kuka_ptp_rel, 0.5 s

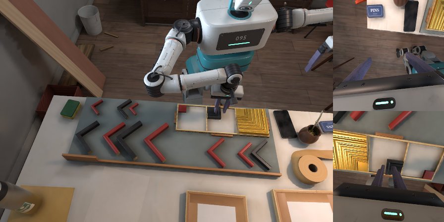R joints 86 35 -79 122 -89 99 -79, 353 -106 69, 0 1 -100, -26 -97 -1, 29. L joints 139 83 -104 124 116 -115 46, 291 365 212, 0 0 -100, 0 -100 0, 128. Torso joints 371. Base. Camera 871 -448 975, -52 8 -85, 16 99 -1

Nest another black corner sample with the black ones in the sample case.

R: PTP_REL {A1 0.84, A2 15.26, A3 3.29, A4 -0.61, A5 2.40, A6 2.24, A7 10.49}
